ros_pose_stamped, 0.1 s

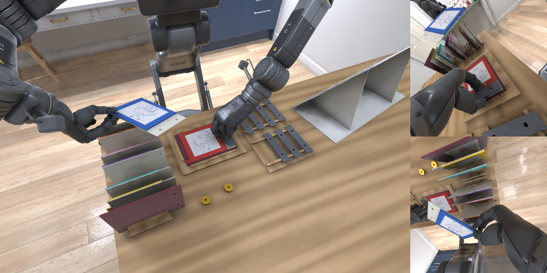R 466 -271 190, -62 71 -34, 23 -26 -94, 0, tips 15 40 124, 24 53 125, 6 54 125, -10 43 56, -22 42 51. L 469 25 23, 1 -4 -100, -12 99 -4, 20, tips 15 -29 124, 24 -64 125, 7 -64 125, -9 -40 60, -20 -37 55. Base. Camera 870 -165 556, -59 18 -79, 30 96 0
right_pose: {position: {x: 0.4659, y: -0.2709, z: 0.1900}, orientation: {x: -0.767, y: -0.288, z: 0.201, w: 0.537}}
right_gripper: {position: 0.0000}
right_thumb: {thumb_x: 0.0145, thumb_y: 0.0395, thumb_z: 0.1242}
right_index: {index_x: 0.0239, index_y: 0.0532, index_z: 0.1251}
right_middle: {middle_x: 0.0057, middle_y: 0.0538, middle_z: 0.1246}
right_ring: {ring_x: -0.0101, ring_y: 0.0427, ring_z: 0.0559}
right_little: {little_x: -0.0217, little_y: 0.0420, little_z: 0.0506}
left_pose: {position: {x: 0.4687, y: 0.0248, z: 0.0232}, orientation: {x: -0.062, y: 0.998, z: -0.022, w: 0.005}}
left_gripper: {position: 0.0197}
left_thumb: {thumb_x: 0.0151, thumb_y: -0.0293, thumb_z: 0.1241}
left_index: {index_x: 0.0237, index_y: -0.0637, index_z: 0.1252}
left_middle: {middle_x: 0.0066, middle_y: -0.0642, middle_z: 0.1251}
left_ring: {ring_x: -0.0095, ring_y: -0.0399, ring_z: 0.0595}
left_little: {little_x: -0.0201, little_y: -0.0373, little_z: 0.0551}
base: {forward: 0.0000, left: 0.0000, turn_left: 0.000}

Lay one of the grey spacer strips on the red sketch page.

right_pose: {position: {x: 0.4659, y: -0.2710, z: 0.1901}, orientation: {x: -0.767, y: -0.288, z: 0.201, w: 0.537}}
right_thumb: {thumb_x: 0.0181, thumb_y: 0.0635, thumb_z: 0.1134}
right_index: {index_x: 0.0209, index_y: 0.0413, index_z: 0.1199}
right_middle: {middle_x: 0.0052, middle_y: 0.0431, middle_z: 0.1189}
right_ring: {ring_x: -0.0105, ring_y: 0.0422, ring_z: 0.0557}
right_little: {little_x: -0.0212, little_y: 0.0420, little_z: 0.0505}
left_pose: {position: {x: 0.4687, y: 0.0248, z: 0.0232}, orientation: {x: -0.063, y: 0.998, z: -0.022, w: 0.005}}
left_gripper: {position: 0.0196}
left_thumb: {thumb_x: 0.0152, thumb_y: -0.0283, thumb_z: 0.1241}
left_index: {index_x: 0.0237, index_y: -0.0647, index_z: 0.1252}
left_middle: {middle_x: 0.0066, middle_y: -0.0652, middle_z: 0.1251}
left_ring: {ring_x: -0.0097, ring_y: -0.0401, ring_z: 0.0590}
left_little: {little_x: -0.0192, little_y: -0.0374, little_z: 0.0555}
base: {forward: 0.0002, left: 0.0001, turn_left: 0.001}
